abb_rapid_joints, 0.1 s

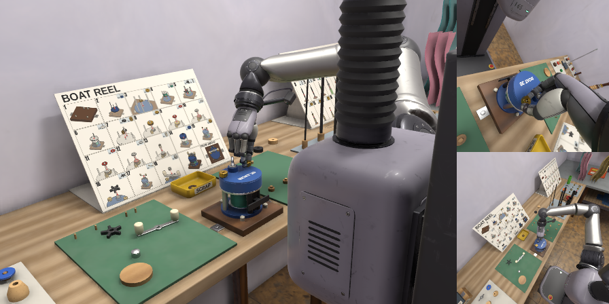R joints 140 59 43 105 -32 -75 -83, 400 -162 110, 1 -1 -100, -35 94 -1, 5, tips 12 26 104, 13 51 105, 5 37 55, -8 34 50. Torso joints 598. Base. Camera -158 409 429, 69 -64 -35, -69 -72 -5
MoveAbsJ [140.2,59.2,42.7,105.4,-31.6,-75.4,-83.0], vmax, fine, tool0;
g_MoveTo 5.3;
Set_thumb [12.2,26.3,104.1];
Set_index [13.5,51.3,104.9];
Set_middle [5.3,37.1,55.3];
Set_ring [-8.1,33.8,49.7];
Set_torso [597.7];
Set_base [0.0,0.0,0.0];

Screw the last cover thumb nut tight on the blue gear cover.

MoveAbsJ [154.1,68.3,32.8,117.3,-43.3,-59.0,-49.7], vmax, fine, tool0;
g_MoveTo 0.0;
Set_thumb [13.9,37.2,101.0];
Set_index [14.8,42.0,101.7];
Set_middle [5.3,37.1,54.0];
Set_ring [-8.1,34.4,48.1];
Set_base [0.0,-0.1,0.0];
